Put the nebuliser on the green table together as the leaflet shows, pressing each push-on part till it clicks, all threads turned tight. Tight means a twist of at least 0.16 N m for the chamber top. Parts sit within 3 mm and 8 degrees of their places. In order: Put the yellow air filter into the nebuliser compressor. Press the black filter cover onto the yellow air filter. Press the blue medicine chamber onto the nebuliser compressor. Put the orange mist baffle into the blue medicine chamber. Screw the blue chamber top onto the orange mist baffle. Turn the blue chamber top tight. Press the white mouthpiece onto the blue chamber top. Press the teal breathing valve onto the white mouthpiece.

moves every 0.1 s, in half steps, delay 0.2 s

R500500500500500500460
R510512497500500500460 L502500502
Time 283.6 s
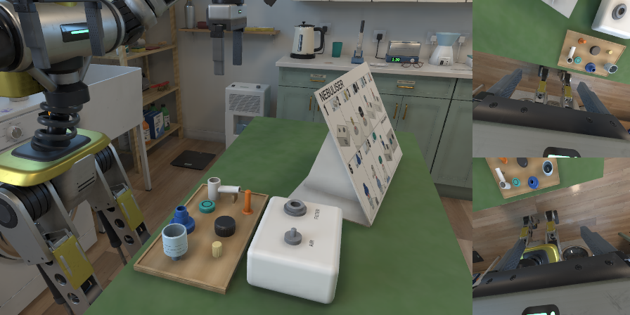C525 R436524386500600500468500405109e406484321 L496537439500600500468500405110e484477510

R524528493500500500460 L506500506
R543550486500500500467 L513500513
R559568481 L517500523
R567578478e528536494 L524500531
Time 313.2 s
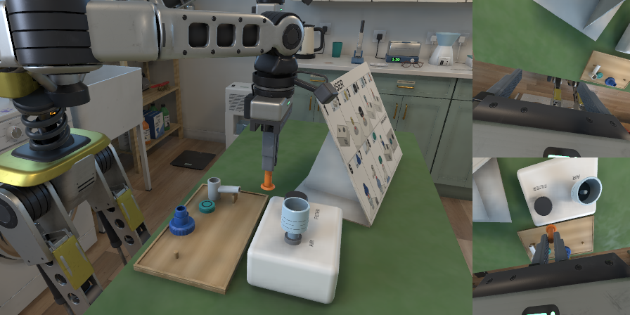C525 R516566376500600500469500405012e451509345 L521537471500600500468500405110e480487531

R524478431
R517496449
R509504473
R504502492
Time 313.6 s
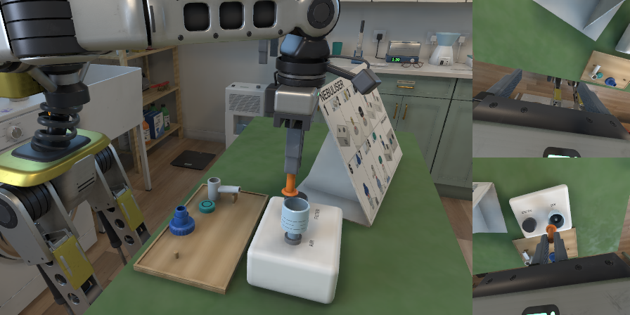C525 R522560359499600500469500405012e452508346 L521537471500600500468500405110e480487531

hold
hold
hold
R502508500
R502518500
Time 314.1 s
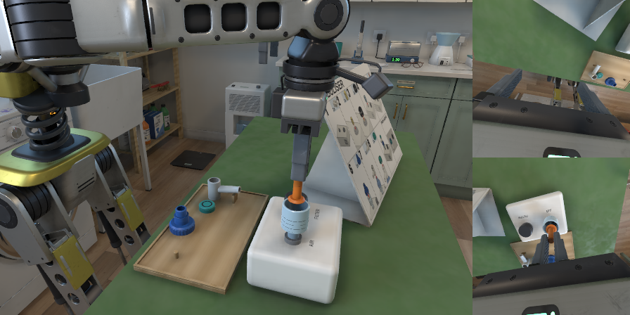C525 R523560358500600500469500405012e452508346 L521537471500600500468500405110e480487531

R502528500
R500534500
R500536500
R500534500
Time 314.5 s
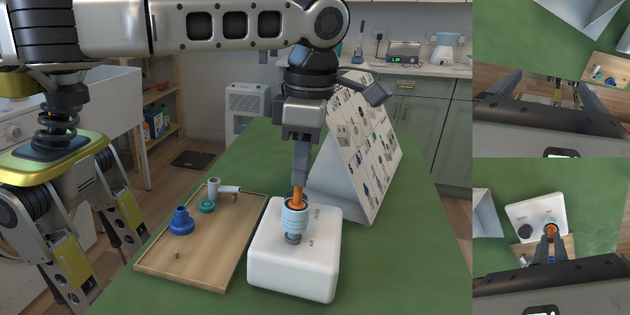C525 R523565358500600500469500405012e452511346 L521537471500600500468500405110e480487530

R500530500
R500522500
R500512500
hold
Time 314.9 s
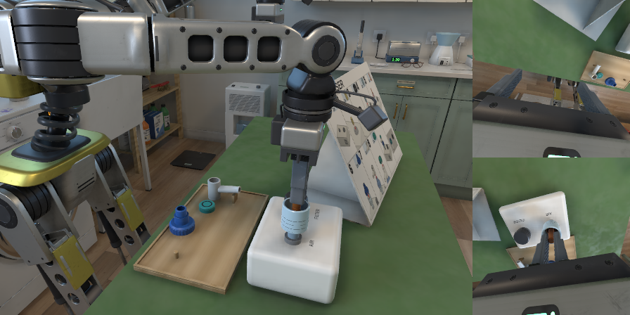C525 R523571358500600500469500405012e452514346 L521537471500600500468500405110e480487530

hold
R500502500500500500515
hold
R500502500
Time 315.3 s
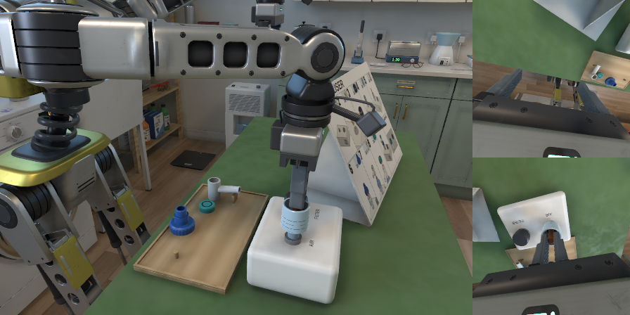C525 R523572358500600500469500405024e452514346 L521537471500600500468500405110e480487530

hold
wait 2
R496480502
R484466509500500500540
R457484526500500500540
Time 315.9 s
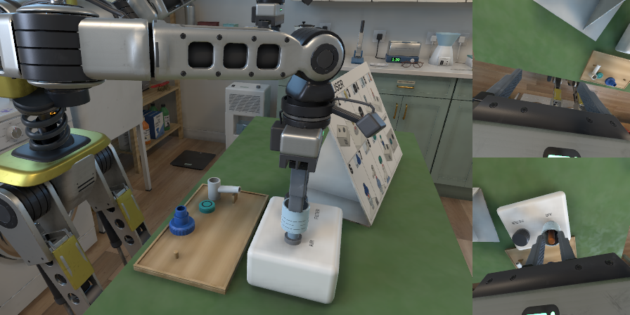C525 R523571358500600500469500405027e452513345 L521537471500600500469500405110e480487531

R430516544500500500526
R417536553e453500447
R415540553e462502458
R415540553e466506466
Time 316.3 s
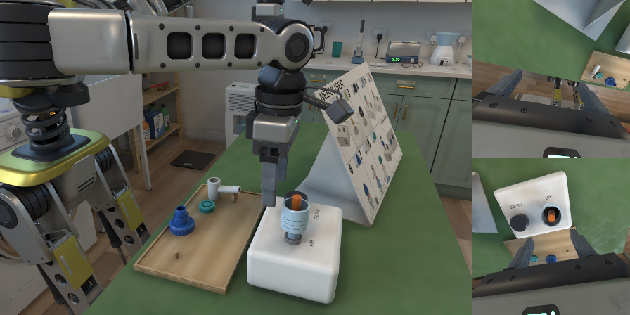C525 R510572366500600500469500405071e445511336 L521537471500600500468500405110e480487531

R413542555
R413540555502500500500
R415540555
R417540553
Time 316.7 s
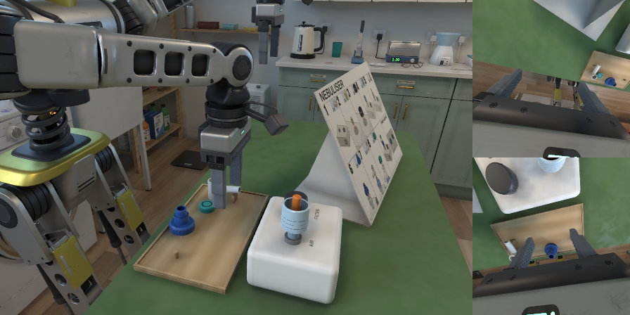C525 R489581378501600500469500405071e438513330 L521537471500600500468500405110e480487531

R421542550
R438542540
R457538526
R479524513
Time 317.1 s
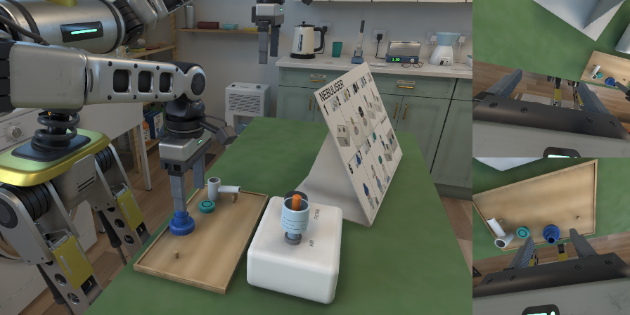C525 R474590387501600500469500405071e437518328 L521537471500600500469500405110e480487531

hold
hold
hold
hold
hold
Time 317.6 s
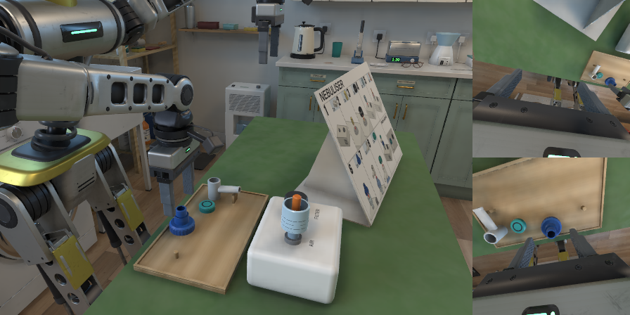C525 R473592388500600500469500405071e437519328 L521537471500600500468500405110e480487531

R502516498
R502532498
R502546498e506514506
R500550500e506516506
R500544500e504522506
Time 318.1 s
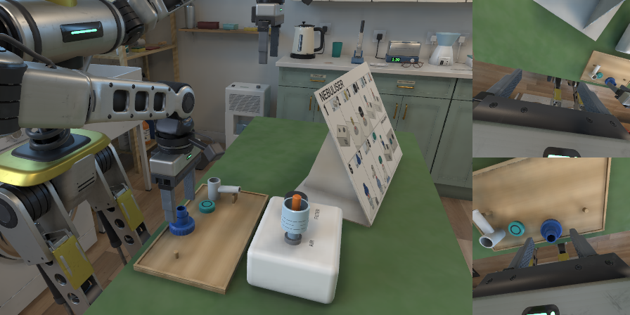C525 R473598388500600500469500405071e437522329 L521537471500600500468500405110e480487531

R500534500
R500518500
hold
hold
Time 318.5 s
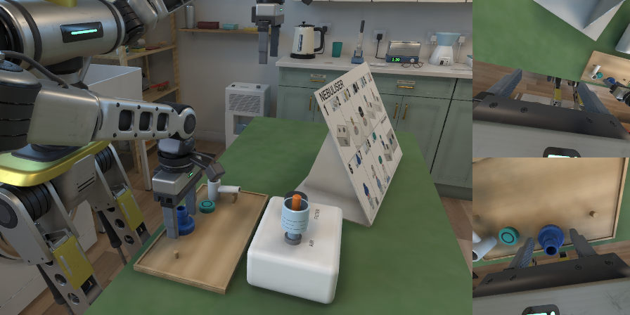C525 R473605388500600500469500405071e438525330 L521537471500600500468500405110e480487531

R500500500500500500468
hold
hold
hold
hold
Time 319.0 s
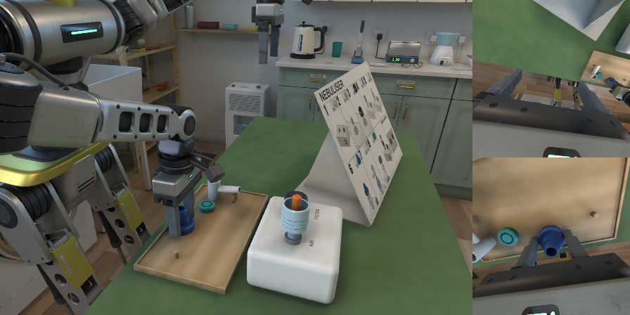C525 R473605388500600500469500405049e438525330 L521537471500600500468500405110e480487531

hold
R500478500
R504454498
R519430487
R537420476500498500500
